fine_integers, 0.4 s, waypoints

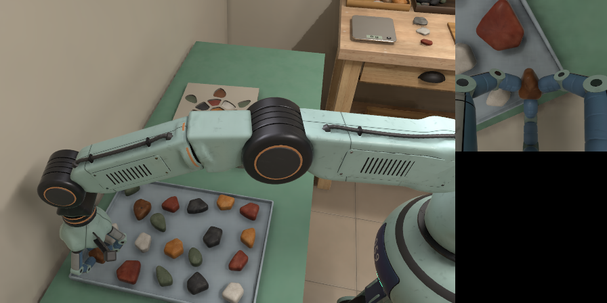R 715 73 51, 7 -3 -100, 94 35 5, 22, tips 0 -21 132, 16 9 132, -16 9 132. Base. Camera 382 474 765, 9 -72 -69, -99 -11 -1
71515,7313,5085,17556,25186,182,2236,0,-2127,13228,1586,880,13226,-1598,858,13199,0,0,0

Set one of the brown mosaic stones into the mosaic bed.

66177,-4753,6419,20877,22633,-98,741,0,-1789,13009,954,546,12870,-1028,613,12859,1,-1,0
